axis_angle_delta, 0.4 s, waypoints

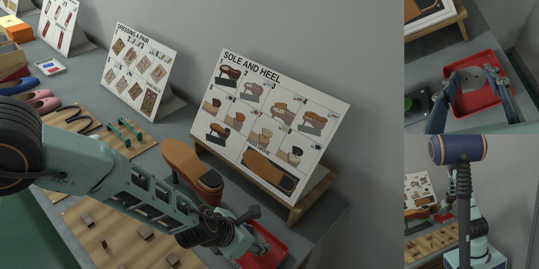R 657 -106 72, 64 -1 -77, -2 -100 1, 54. Base. Camera 301 -372 797, 44 61 -66, 81 -59 -1

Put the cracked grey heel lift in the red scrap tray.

position: -0.1 0.1 -1.9; gripper: 4.5
base: 0.0 0.0 0.0
